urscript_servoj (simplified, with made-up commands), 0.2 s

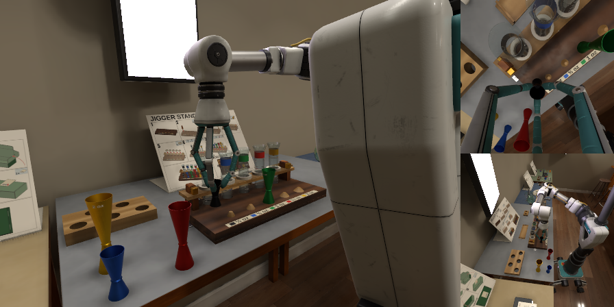R joints 117 36 -99 115 -75 86 67, 423 -51 111, 0 1 -100, -98 -18 0, 22, tips 0 -18 198, 15 9 199, -15 9 199. Torso joints 249. Base. Camera -12 303 308, 71 -67 -21, -69 -72 -3
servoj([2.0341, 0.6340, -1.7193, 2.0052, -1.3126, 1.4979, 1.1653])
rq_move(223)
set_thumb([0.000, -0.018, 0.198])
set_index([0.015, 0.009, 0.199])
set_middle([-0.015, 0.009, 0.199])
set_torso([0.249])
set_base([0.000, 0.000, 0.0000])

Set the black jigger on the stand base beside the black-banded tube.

servoj([2.0358, 0.7101, -1.7229, 2.0792, -1.3159, 1.5096, 1.1633])
rq_move(244)
set_thumb([0.000, -0.007, 0.195])
set_index([0.002, 0.001, 0.194])
set_middle([-0.002, 0.001, 0.194])
set_base([0.000, 0.000, -0.0001])
